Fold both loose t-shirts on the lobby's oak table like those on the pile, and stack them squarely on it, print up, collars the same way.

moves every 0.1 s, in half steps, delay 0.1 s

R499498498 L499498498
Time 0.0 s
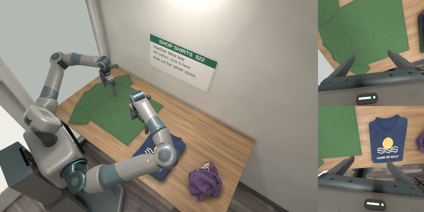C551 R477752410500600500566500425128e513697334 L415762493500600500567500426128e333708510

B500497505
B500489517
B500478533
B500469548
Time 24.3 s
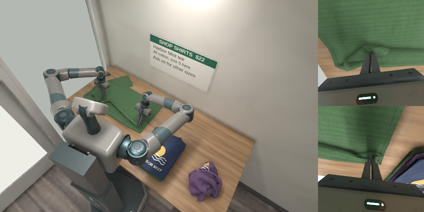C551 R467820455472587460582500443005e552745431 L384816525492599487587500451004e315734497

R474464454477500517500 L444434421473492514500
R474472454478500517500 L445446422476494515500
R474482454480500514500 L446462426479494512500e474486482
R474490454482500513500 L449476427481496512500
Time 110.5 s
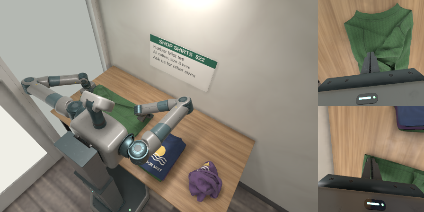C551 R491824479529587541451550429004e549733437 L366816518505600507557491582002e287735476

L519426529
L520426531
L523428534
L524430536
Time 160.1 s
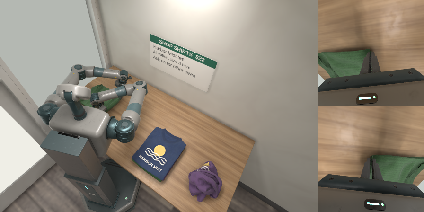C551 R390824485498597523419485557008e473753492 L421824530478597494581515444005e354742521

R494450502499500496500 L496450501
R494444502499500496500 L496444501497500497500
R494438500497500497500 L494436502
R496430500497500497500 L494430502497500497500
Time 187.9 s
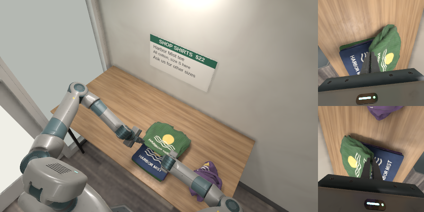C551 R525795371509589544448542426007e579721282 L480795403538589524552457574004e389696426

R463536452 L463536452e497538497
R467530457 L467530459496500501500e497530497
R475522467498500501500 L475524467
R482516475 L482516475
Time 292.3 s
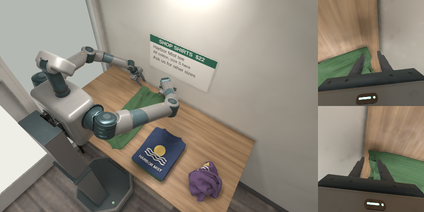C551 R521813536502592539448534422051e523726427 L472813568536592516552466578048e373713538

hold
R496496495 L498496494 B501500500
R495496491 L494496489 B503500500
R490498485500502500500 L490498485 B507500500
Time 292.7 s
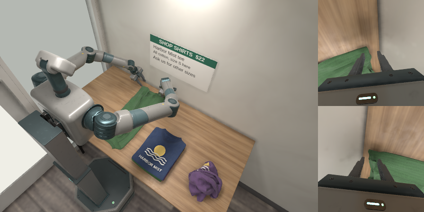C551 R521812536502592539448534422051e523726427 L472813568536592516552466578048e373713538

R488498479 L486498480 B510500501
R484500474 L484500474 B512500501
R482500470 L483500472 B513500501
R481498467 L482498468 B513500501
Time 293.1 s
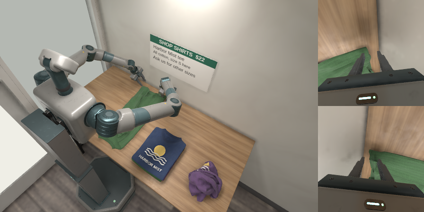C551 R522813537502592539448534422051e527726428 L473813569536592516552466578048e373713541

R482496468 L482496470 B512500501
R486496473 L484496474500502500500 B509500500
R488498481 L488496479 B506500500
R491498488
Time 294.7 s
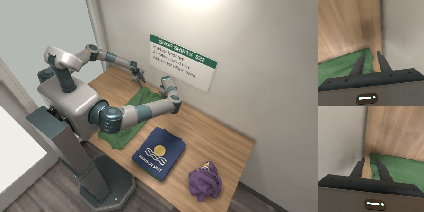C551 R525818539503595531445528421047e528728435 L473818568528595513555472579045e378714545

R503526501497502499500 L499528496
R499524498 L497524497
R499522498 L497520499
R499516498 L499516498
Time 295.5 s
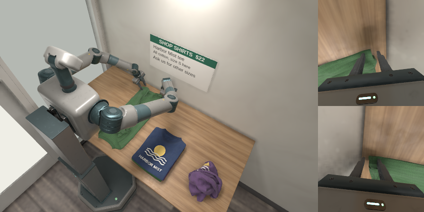C551 R526825540503596529445526421047e523731439 L473825568526596513555474579045e382719543

R491504488493500505500 L495502493493500505500
R487506482488500509500 L495504491488500509500
R485508476485500510500 L492504490485500510500
R483508472483500511500 L491504488483500513500
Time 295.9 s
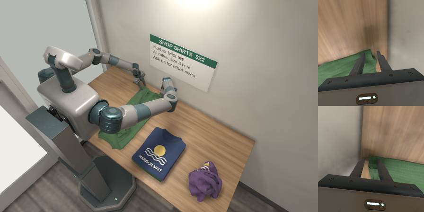C551 R525826539501597526444522420046e522731440 L473826567524596510555478580045e383720542

R482508468482500513500 L491504486482500513500
R479508467480500514500 L491506486482500513500
R479510467480500514500 L492506484480500514500
R479508467480500514500 L491504486482500513500
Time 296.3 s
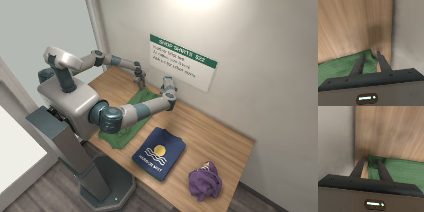C551 R522827534494599515443509418046e520731443 L471827565516599499557491582045e387722540

R480506469480500514500 L492504484482500513500
R481504473483500513500 L491502486485500512500
R483502477486500509500 L493500488486500509500
hold
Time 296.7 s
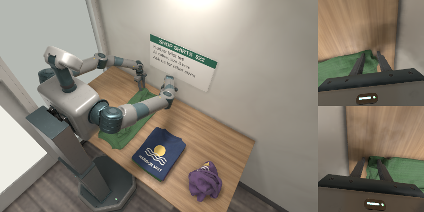C551 R520828530486599505443496418047e516732447 L470828564509599489557504582045e394725535

hold
hold
R495500493498500501497
hold
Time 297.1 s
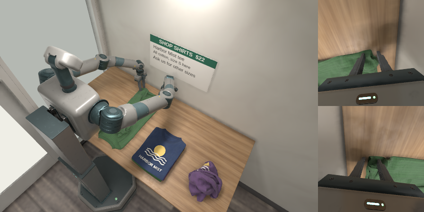C551 R519828529485599503443494418047e515732448 L470828563508599486557507582046e396726534

hold
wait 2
R498500494
R498500494500500500495 L495498493500500500494
R495500491 L495498491
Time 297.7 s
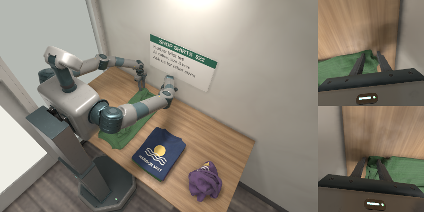C551 R519828529485599502443493418044e515732448 L470828563508599487557507582046e396726534

R494500489500500500494 L492498490500500500494
R493500488 L491498488
R493500488500500500492 L491498488500500500490
R491502488 L492498490
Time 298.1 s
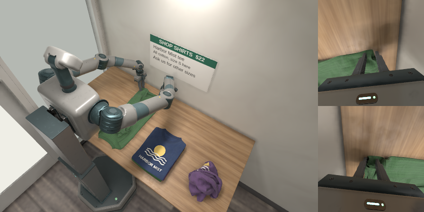C551 R518828528485599502443493418034e516732447 L469828562508599487557507582034e395725535

R492502490500500500496 L493498492500500500497
R492502490 L492500490
R494502489500500500493 L492500490500500500494
R494502489 L492500490
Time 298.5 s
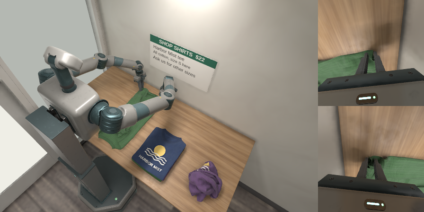C551 R517828527485599502443493418022e517732445 L469828561508599487557507582021e393725536

R494504489500500500495 L492500490500500500495
R493504488 L492500490
R494504489500500500494 L493500492500500500495
R494504489500500500495 L493500492500500500495
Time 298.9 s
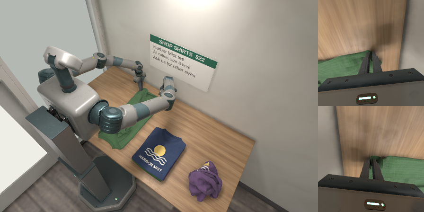C551 R517828526485599502443493418011e518732444 L468828560508599487557507582011e392725537

R494504489 L495502493
R495504491 L495502493
L496500495
R495498493500500500490 L495494493
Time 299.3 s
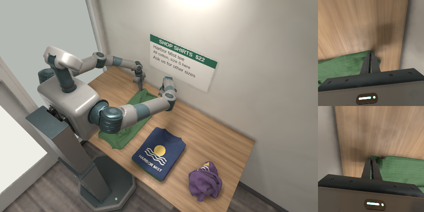C551 R516828525485599502443493418005e519732443 L467828559508599487557506582004e391724537

R495488491502500499500 L495484493
R494470489 L493468492502500499500
R493452488503500497500 L492450490505500496500
R491434486505500496500 L491432486507500495500
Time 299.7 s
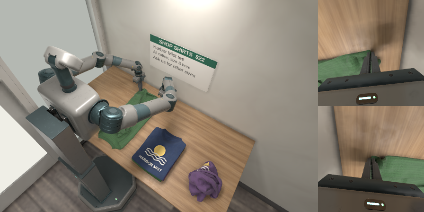C551 R516827525485599503443494418004e521731441 L467827559508599487557507582004e389723538

R488424485507500495500 L489424483507500495500
R487418483507500495500 L487418482505500496500e468440527
R486418480507500497500 L484418480505500496500
R481414473506500498500 L481414473505500496500
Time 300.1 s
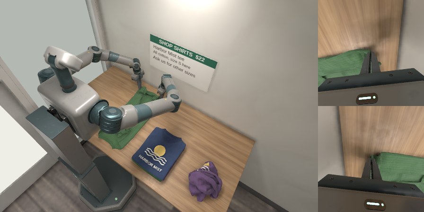C551 R515817523488599506443497418004e528726436 L466817557510599490557502582004e382714544

R475410462506500498500 L475410462505500496500
R466398449505500496500 L466400449505500496500
R460392438507500495500 L457394437505500496500
R455392431 L453392432505500496500
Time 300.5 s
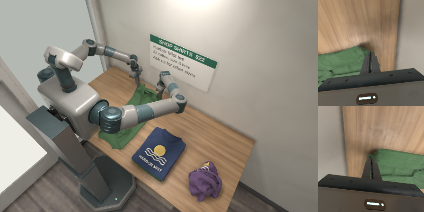C551 R511802518490599510443502418004e535719429 L462802552513599494557498582004e374703548

R457400431505500496500 L455398431505502496500
R463418441 L463418441
R472440455 L470438456502500499500
R481462473500498500500 L481464473e492472501
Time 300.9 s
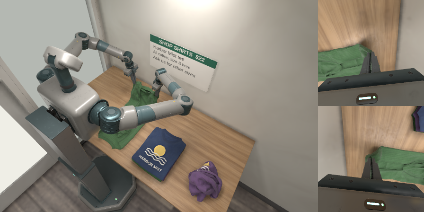C551 R504786507493599513443507418004e542711420 L456786541515599497557493582004e365692551

Re505488496 L491482486500500500500e499484503
hold
L499496496
hold
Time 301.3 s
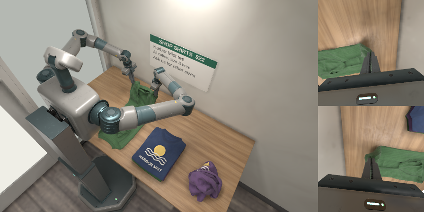C551 R502781504492599513443507418004e543709418 L454782538515599498557493582004e363688551

hold
hold
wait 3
B496500500
B488500500
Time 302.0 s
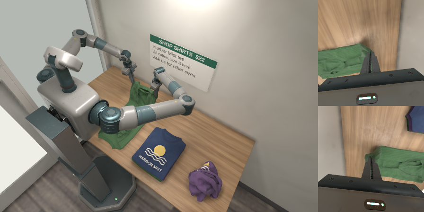C551 R502781504492599513443506418004e543708418 L454781538515599497557493582004e363688551

B476499500
B465499500
B454499500
B446499499
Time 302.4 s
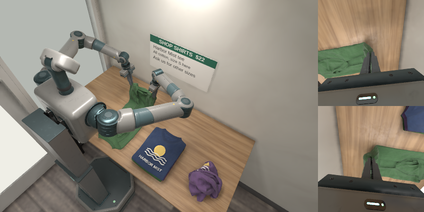C551 R498782497492599513443506418004e538708410 L449782531515599497557494582004e358688544

R497498497502500499500 B440499499
R499500498 B437499500
B434499500
B434498499
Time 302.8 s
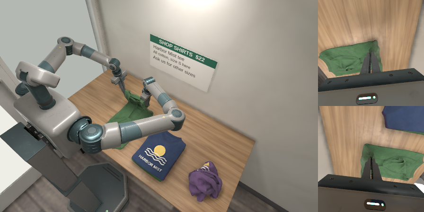C551 R483781475492599514443507418004e524708389 L435781509515599498557493582004e344688523

B436498499
B440499500
B445499500
L499500503 B452499499
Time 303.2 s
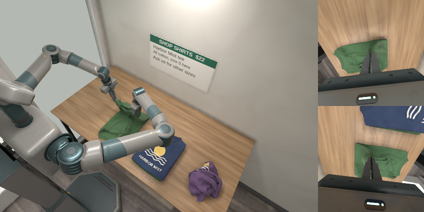C551 R468781452492599514443507418004e509708366 L420781486515599498557493582004e329688500

B462499500
B472500500
B484500500
hold
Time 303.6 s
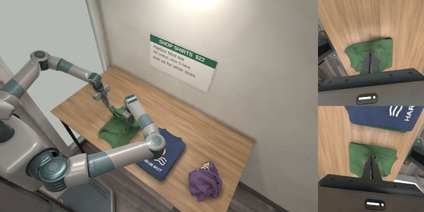C551 R459781438493599514443507418004e499708352 L411781473515599498557493582004e320688485

hold
hold
hold
hold
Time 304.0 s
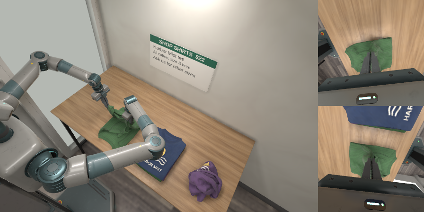C551 R459782437492599513443507418004e499708351 L410782471515599497557493582004e319688484

hold
hold
hold
hold
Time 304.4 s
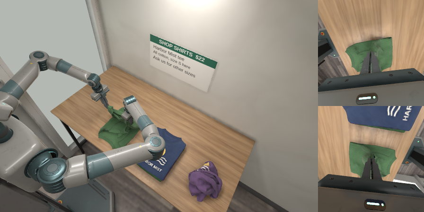C551 R458781436493599514443507418004e499708350 L409781471515599498557493582004e319688484

hold
hold
hold
hold
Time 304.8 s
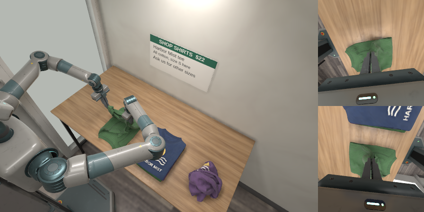C551 R458782437492599514443507418004e499708350 L410782471515599497557493582004e319688484

hold
hold
R493508492502500499500 L493508492502500499500
R485518484503500497500 L487518482503500497500
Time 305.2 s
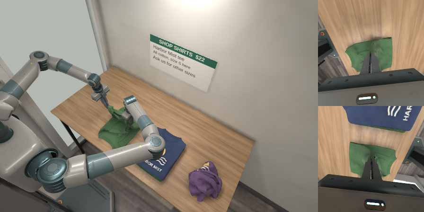C551 R458781437492599514443507418004e499708350 L410781471515599497557493582004e319688484

R475534469507500495500 L475534467507500495500
R467548457508500493500 L466548455509500495500
R458562445510500492500 L458564445512500491500
R455572442512500493500 L454572440512500491500
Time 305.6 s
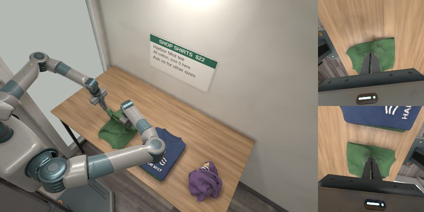C551 R455787432495598517443511419004e499711347 L406787466517598501557489581004e317690485

R455574444514500492500 L455574442512500491500
R459572447514500492500 L460572445512500491500
R463568454514500491500 L466568451511500489500e490560495
R469568456512500491500 L469568458511500489500e493558494
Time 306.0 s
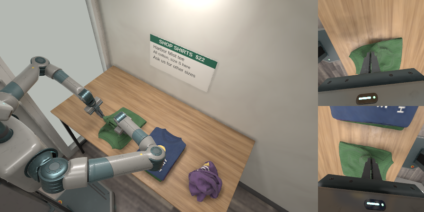C551 R448799424500597524444520420004e500719341 L399799458522597508556481580004e314699485

R473566461512500491500 L473566461511500489500e495564491
R473568463512500491500 L473568463514500491500
R477564468514500491500 L477564466514500491500
R479558472512500491500 L481558471512500491500
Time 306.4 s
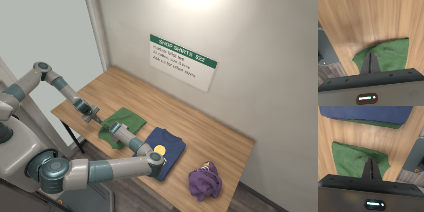C551 R444810418504595530445527421004e498728337 L395810452527595515555472579004e312709484

R483546477511500494500 L485546476508500493500
R487532483509500495500 L487534483507500495500
R492520490 L492518490
L495508493
